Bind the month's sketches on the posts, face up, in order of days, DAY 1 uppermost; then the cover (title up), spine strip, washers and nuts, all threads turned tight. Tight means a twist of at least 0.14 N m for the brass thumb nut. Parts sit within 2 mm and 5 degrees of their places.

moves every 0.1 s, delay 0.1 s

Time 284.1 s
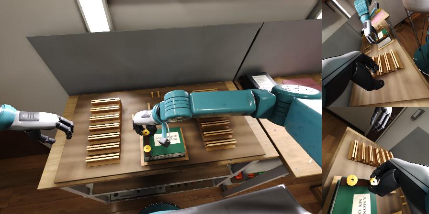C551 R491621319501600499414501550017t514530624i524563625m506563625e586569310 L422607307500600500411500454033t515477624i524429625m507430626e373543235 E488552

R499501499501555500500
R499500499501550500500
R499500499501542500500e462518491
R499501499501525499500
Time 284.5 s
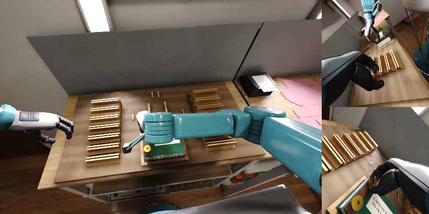C551 R491621319499600499472500596017t514530624i524563625m506562625e573582305 L422607307500600500411500454033t515477624i524429625m507430626e373543235 E488552

R499501499500509499500
hold
hold
R499500499500498499500t502506498i499496499m500496499
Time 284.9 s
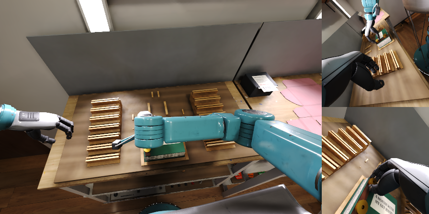C551 R491621319500600500487500599017t515530624i524563625m506562625e566584304 L422607307500600500411500454033t515477624i524429625m507430626e372543235 E488552

R499500499500496500500t500501500i500499500m500499500
R499501499500492500500t500499500i500501500m500501500
R500501499501486500500t500498500i500502500m500502500
R500501499500472500500t500498500i500502500m500502500
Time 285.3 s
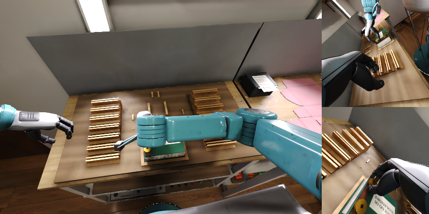C551 R491621319500600500479500598020t514529624i524564626m506564625e568584304 L422607307500600500411500454033t515477624i524429625m507430626e372543235 E488552

R500500499500458499500t500497500i500503500m500503500
R500500500500451500500m500502499e537473512
R501500500500450500500
R501500501499450500500m500501500
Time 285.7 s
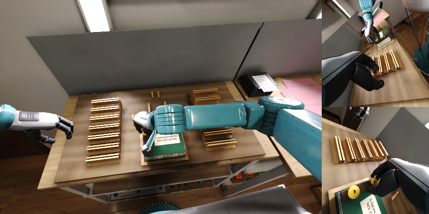C551 R491621319501600500426500567026t514526624i524567626m506567625e580576308 L422607307500600500411500454033t515477624i524429625m507430626e372543235 E488552

R501500501499450500500
R501499501499453501500e501465516
R500499502500457501500
R500499503500458500500t501500500
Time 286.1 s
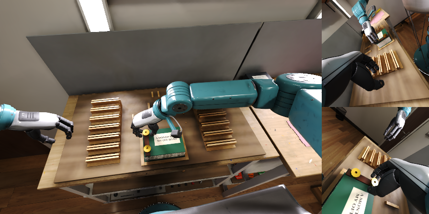C551 R491621319501600500400501502027t514526624i524568626m506568625e586562313 L422607307500600500411500454033t515477624i524429625m507430626e372543235 E488552

R500500502499457500500
R500499501499455500500i499500500
R499500499500452500500
R499500499500450501500
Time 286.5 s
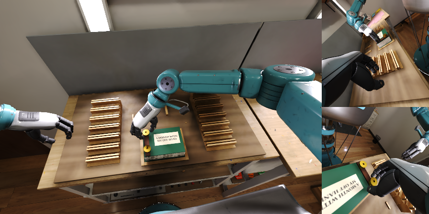C551 R492620320501600500419501441027t515526624i524568626m506568625e578559317 L422607307500600500411500454033t515477624i524429625m507430626e372543235 E488552

R499500500500450500500
R500500500500450500500e449493501
R500500500500449500500
R499500501501452500500e452487496
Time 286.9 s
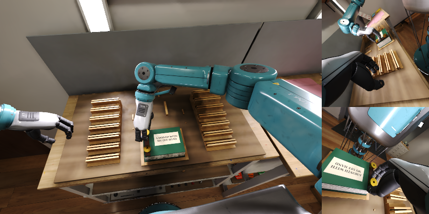C551 R491621319500600499480499402027t515526624i523568626m506568625e558559318 L422607307500600500411500454033t515477624i524429625m507430626e373543235 E488552

R499500500501458500500
R500499501501468499500
R500500500501483499500
hold
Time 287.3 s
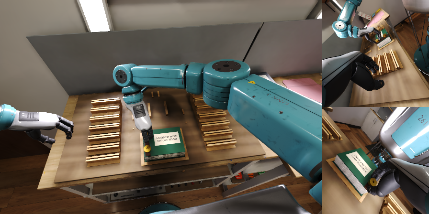C551 R491620319500600500535500406027t515526624i523568626m506568625e541555316 L422607307500600500411500454033t515477624i524429625m507430626e373543235 E488552

hold
R500500501500501500500t500502500i500497500m500498500
R500500501500502500500t500505500i500494500m500495500
R500500500500502500500t500505500
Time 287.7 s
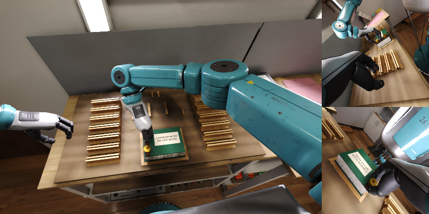C551 R491620320500600500536500407025t515527624i523566626m506567625e540555315 L422607307500600500411500454033t515477624i524429625m507430626e373543235 E488552

R501501500500503500500t500505500i500499500m500495500
R500501500500505500500t500502499i500497499m500499499
R500500500500507500500t501507498i500495498m500497498
R501500500500513500500t501511497i499493498m500496498
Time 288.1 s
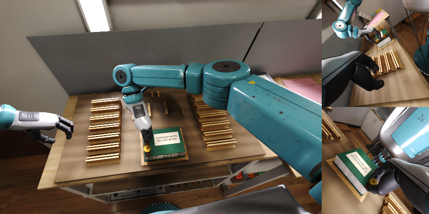C551 R491620319500600500530500405020t515529624i524564626m506564625e541555315 L422607307500600500411500454033t515477624i524429625m507430626e373543235 E488552

R500500500500522500500t501509498i499495499
R500500500500536500500i499495499e534503506
R501500500500548501500t502508498
R501501500500553501500e555504504
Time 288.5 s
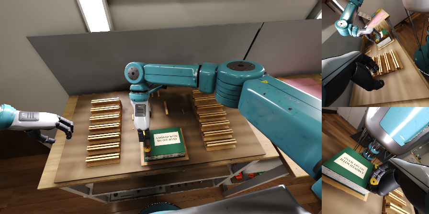C551 R491621320500600501488501401018t514530624i524563626m506563625e550557317 L422607307500600500411500454033t515477624i524429625m507430626e373543235 E488552

R501501500500554500500t503510497i499494498
R501501500500555500500t503511497i498493498m500495498
R501501500500554500500t503512497e546495496
R501501500500548501500
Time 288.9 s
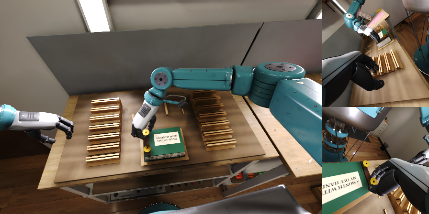C551 R491621320501600501420501440017t515531624i524563625m506563625e572558318 L422607307500600500411500454033t515477624i524429625m507430626e373543235 E488552

R501501499500542501500i499492498
R500501499500539500500e518501495
R500501499500538500500
R500501499500538500500
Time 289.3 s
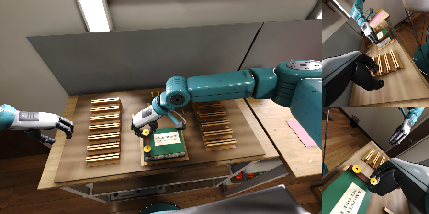C551 R491621319501600500400501498017t515531624i524563626m506563625e584556316 L422607307500600500411500454033t515477624i524429625m507430626e373543235 E488552

R500501499500542500500
R500501499500548500500
R499501499501553500500
R499501500501555500500
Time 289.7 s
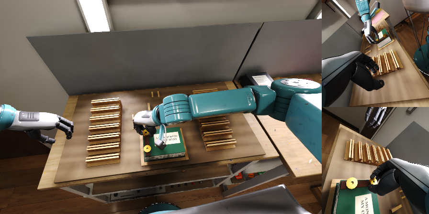C551 R491621319500600499420501560017t514531624i525563626m506563625e585565312 L422607307500600500411500454033t515477624i524429625m507430626e373543235 E488552

R499500500501552500500e460528492
R499500500501546499500
R499500499501534499500
R500500499500517499500t504512496
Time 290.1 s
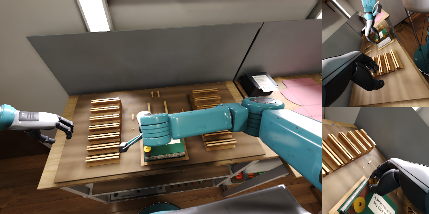C551 R491621319499600500478500598017t514531624i524562626m506563625e571577308 L422607307500600500411500454033t515477624i524429625m507430626e373543235 E488552

hold
hold
Rt503510498i498493498
Rt502505499i499496499m500498499
R499500500500497500500t500501500i500499500m500499500
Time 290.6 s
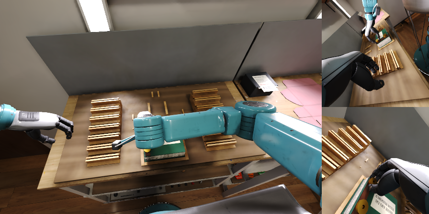C551 R491621319500600499487500599017t515531624i525563626m506563625e567580307 L422607307500600500411500454033t515477624i524429625m507430626e373543235 E488552

R499500500500494500500t500499500i500501500m500501500
R500500500500491500500t500499500i500502500m500502500
R500501500500481500500t500498500i500502500m500503500
R500501500500464500500t500498500i500503500m500503500e530480509
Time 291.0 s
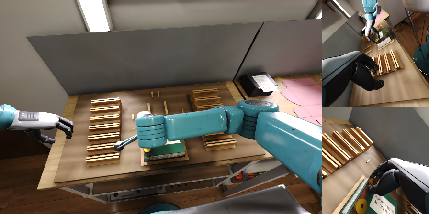C551 R491621319500600500479500598021t515529624i525564626m506565625e568579308 L422607307500600500411500454033t515477624i524429625m507430626e372543235 E488552

R501500500500453500500t500497500
R501499500500449500500t500499500i500503500
R501500500500448500500t500499500m500499500e527468509
R501500500499449500500m501500500
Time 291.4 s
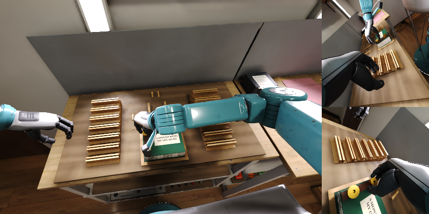C551 R491621319501600500426501567026t515527624i525567626m506568625e582569311 L422607307500600500411500454033t515477624i524429625m507430626e372543235 E488552

R501500501499452500500i499500499e503459515
R500499502499457501500
R500499503500461501500
R500500502500462500500
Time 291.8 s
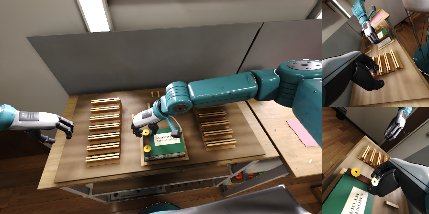C551 R491621319501600500400501502026t515527624i524568625m507568625e584554317 L422607307500600500411500454033t515477624i524429625m507430626e373543235 E488552

R500500501500460500500e482510502
R499499500499458500500t500499500
R500500499499454500500
R499499500500450501500
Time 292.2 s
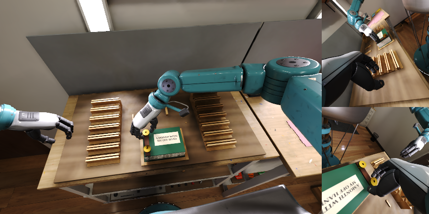C551 R491621319501600500415501447027t515526624i524568625m507568625e576555318 L422607307500600500411500454033t515477624i524429625m507430626e372543235 E488552

R499500500500448501500
R499500500500447500500e446495499
R500500500501447499500
R500500501501449499500
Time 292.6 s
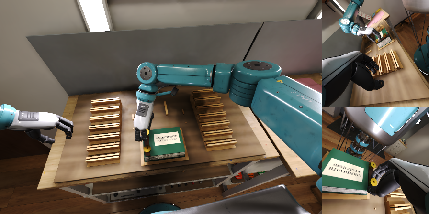C551 R491621319499600499475499403027t515526624i524568625m507568625e557557318 L422607307499600500411499454033t515477624i524429625m507430626e372543235 E488552

R500500501501454499500
R500500501501462500500e469492492
R500500501501478500500
hold
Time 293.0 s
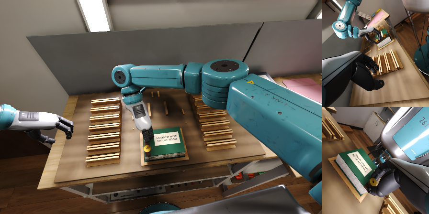C551 R491621319499600499541499409027t515526624i524568625m507568625e539554315 L422607307500600500411500454033t515477624i524429625m507430626e373543235 E488552

R501501501501499499500
hold
R500500500t500503500i500498500m500497500
Rt500505500i500496500m500495500
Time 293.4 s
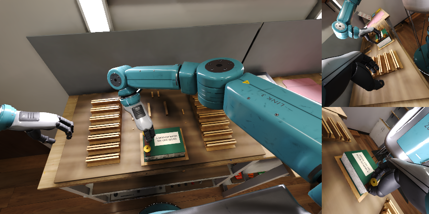C551 R491621320500600500547500412027t515526624i524568625m507568625e537554314 L422607307500600500411500454033t515477624i524429625m507430626e373543235 E488552

R500500500500501500500
R500500500500502500500t501500500i500496500m500495500
R500500500500503500500t500499500i500496500m499500500
R500500500500504500500
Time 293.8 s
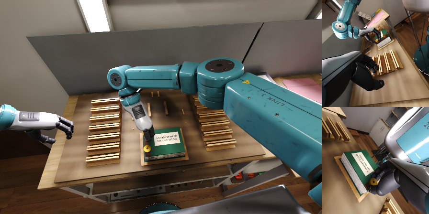C551 R491621320500600500546500411021t515528625i524564625m507564626e538554315 L422607307500600500411500454033t515477624i524429625m507430626e373543235 E488552

R500500500500507500500t500502499i500501500m500498499
R500500500500513500500t501506499i500499500m500495499
R500500500500521501500t501508498i499498499m500495498
R500501500500534501500t501509498i499496499m500494498
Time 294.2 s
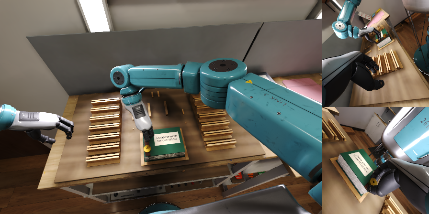C551 R491621320500600500535500406020t515528624i524563625m507564626e540555315 L422607307500600500411500454033t515477624i524429625m507430626e373543235 E488552

R500501500500545500500e542504508
R500500500500550500500t500509498i500496499
R501500500500551500500t500510498m499493498
R501501500500551500500t500511497i499495498m499493497e551501501
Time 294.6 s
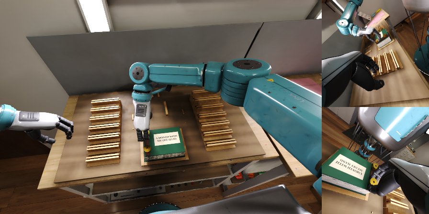C551 R491621319500600501476501403018t515530624i524562625m507563625e556557318 L422607307500600500411500454033t515477624i524429625m507430626e373543235 E488552

R501501500500551500500t501512497m499492497
R501501500500549501500
R501501501500546501500
R501501501500543500500
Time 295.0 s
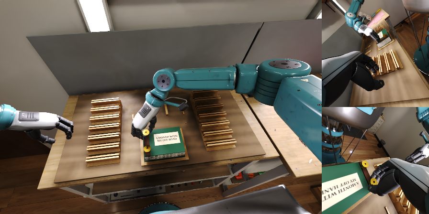C551 R491621319501600501416501446018t515530624i523562625m506563625e576556318 L422607307500600500411500454033t515477624i524429625m507430626e373543235 E488552

R500501499500540500500e519501495
R500501498500539500500e516520489
R500501499500538500500
R500501500500534500500
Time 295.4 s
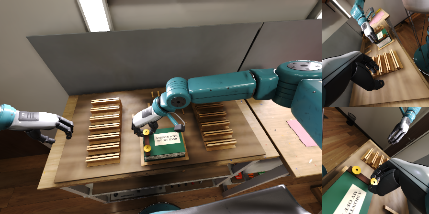C551 R491621319501600500400501504017t514530624i523562624m506564625e585558315 L422607307500600500411500454033t515477624i524429625m507430626e373543235 E488552

R500500500500520500500
R500500500501507500500t505511497i500497499
hold
hold
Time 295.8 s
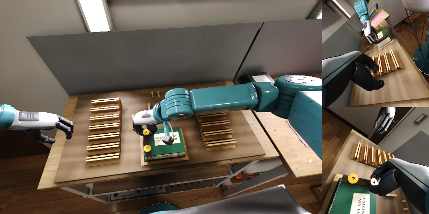C551 R491621319500600500406500534017t512530624i524561624m506564626e586564313 L422607307500600500411500454033t515477624i524429625m507430626e373543235 E488552

Rt507511497m500491496
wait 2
R500500500500505500500t506514496i498495499m499490496
R500500500500510500500t507523492i498491498m499486494
R500500499500519500500t507524491i498491497m499485494
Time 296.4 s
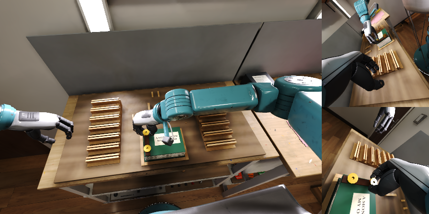C551 R491621319500600500407500537017t513530624i524561624m506564625e586564312 L422607307500600500411500454033t515477624i524429625m507430626e373543235 E488552

R500500500500526500500t507525491i498490497
R500500500500529500500t508524491
R500500500500527500500m500484493
R500500500500517500500
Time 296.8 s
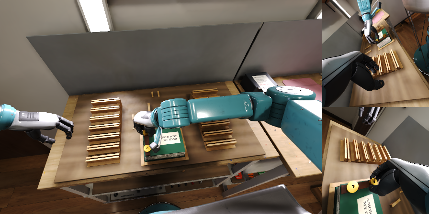C551 R491621319500600500424500565015t511532624i524561625m506563626e583571310 L422607307500600500411500454033t515477624i524429625m507430626e373543235 E488552

Rt511524491
hold
hold
Rt513524491i497490496
hold
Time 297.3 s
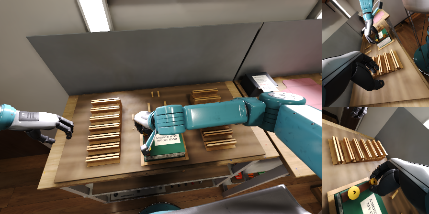C551 R491621319500600500434500576015t511532624i525560625m507564626e581573309 L422607307500600500411500454033t515477624i524429625m507430626e373543235 E488552

hold
R500500500500505500500
R500500500500509500500
R500500500500510500500t513525490m498483492
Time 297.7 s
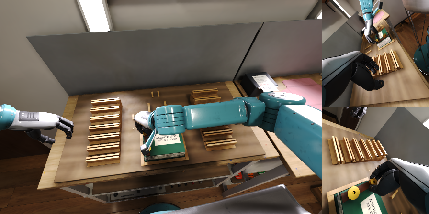C551 R491621319500600500436500577016t512531624i525560625m507564626e580574309 L422607307500600500411500454033t515477624i524429625m507430626e373543235 E488552

R501500500500509500500
R501500500500506500500
Rt507522491
R503500501500502499500t499518493i498491497m500481491
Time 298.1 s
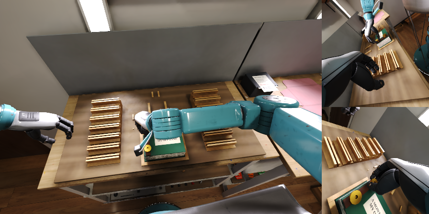C551 R491621319499600500445500583010t524536623i524558624m506564625e578576308 L422607307500600500411500454033t515477624i524429625m507430626e373543235 E488552

Rt491511496m500487495
Ri499494498
Rm499487495
R504502499t491511496i499493498m500485495
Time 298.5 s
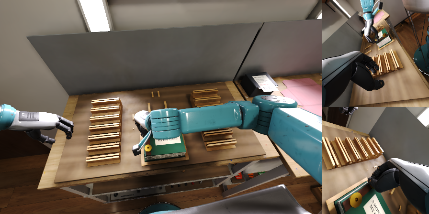C551 R491620319499600500446499584000t527545620i523556623m506562625e577576309 L423607307500600500411500454033t515477624i524429625m507430626e373543235 E488552

Rm500485494
Rt494510496
Rt494503499i499498499m499491496
Rt492489503i500507501m499501499
Rt491479504i501512501m500508499
Rt490477504i501514501m500508499
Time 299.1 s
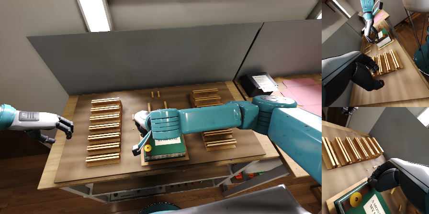C551 R490620319500600500446499584001t528544620i523557624m506563626e577576308 L423607307500600500411500454033t515477624i524429625m507430626e373543235 E488552

Rt488480502i500511500m500507499
Rt492492500i500505500m500503500
R499500500t497499500i499500500
Rt500503500m500499500
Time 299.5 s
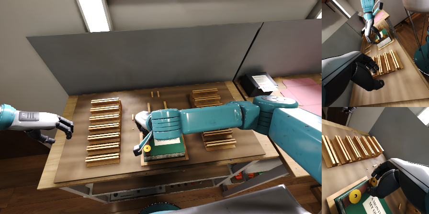C551 R491621319500600500446500584037t515520624i524572625m506572625e577576308 L422607307500600500411500454033t515477624i524429625m507430626e373543235 E488552

Ri500499500
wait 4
R500499500t500494500i500506500m500506500
R500497500
R500495500
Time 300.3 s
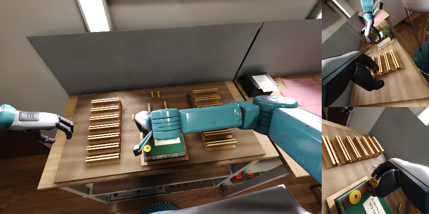C551 R491621319500600500446500584035t515522624i524572625m506572625e577576308 L422607307500600500411500454033t515477624i524429625m507430626e373543235 E488552

R501493500
R504491501500498500500
R510489502500496500500e513489504
R525485503500490500500e533481502
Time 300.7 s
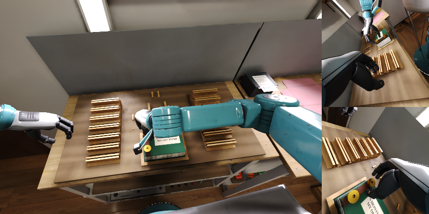C551 R492618319500600500445500584044t515517624i524576625m506577625e578575309 L422607307500600500411500454033t515477624i524429625m507430626e373543235 E488552

R541481505500485500500e552473496
R552479507500481500500
R556479507499478500500
R557482507499478500500
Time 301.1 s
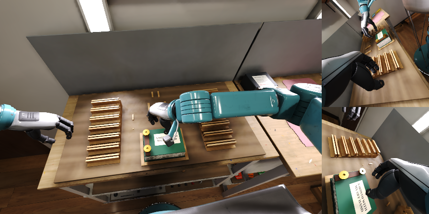C551 R507610321500600501430500571044t515517624i524576625m506577625e598564307 L422607307500600500411500454033t515477624i524429625m507430626e372543235 E488552

R557485507499478500500
R554489507500479500500
R548492507500481500500
R537495506500486500500
